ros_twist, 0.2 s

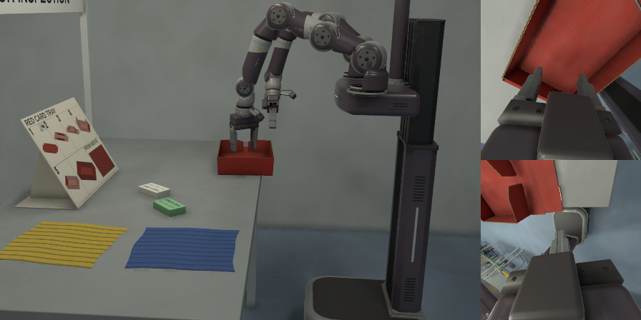R 394 -313 90, -5 50 -87, 6 -86 -50, 0. L 478 70 87, 2 -10 -99, -84 -54 4, 70. Base. Camera 266 2083 580, 11 -96 -26, -99 -11 1

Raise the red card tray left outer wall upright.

right_twist: {linear: {x: 0.000, y: 0.000, z: 0.000}, angular: {x: 0.00, y: 0.00, z: 0.00}}
right_gripper: {position: 0.000}
left_twist: {linear: {x: 0.013, y: -0.050, z: -0.059}, angular: {x: -0.16, y: -0.14, z: -0.59}}
left_gripper: {position: 0.070}
cmd_vel: {linear: {x: 0.000, y: 0.000}, angular: {z: 0.00}}
